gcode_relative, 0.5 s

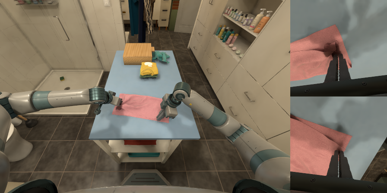R 475 -86 18, 0 31 -95, -100 -3 -1, 4. L 601 175 19, 50 -20 -85, 37 93 0, 4. Base. Head 0 50. Camera 132 0 639, 64 0 -77, 0 -100 0

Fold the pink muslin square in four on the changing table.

T1 G91 G1 X-2.8 Y-13.0 Z-0.1 A0.0 B0.0 C0.0 S7.0
T2 G91 G1 X0.0 Y0.0 Z0.0 A0.0 B0.0 C0.0 S7.2
